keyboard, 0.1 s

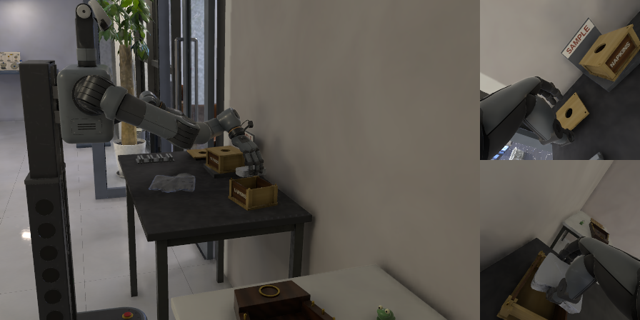R 63 507 1726, 18 98 -3, 47 -11 -88, 59, tips 17 8 124, 27 83 125, 6 84 125, -16 80 122. L -287 476 2252, 19 95 26, -93 26 -25, 66, tips 16 -5 123, 27 -88 125, 6 -88 124, -16 -88 121. Base. Camera 1460, 1 26 96, 100 -2 0

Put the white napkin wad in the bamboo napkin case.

R> d1 f2 x15
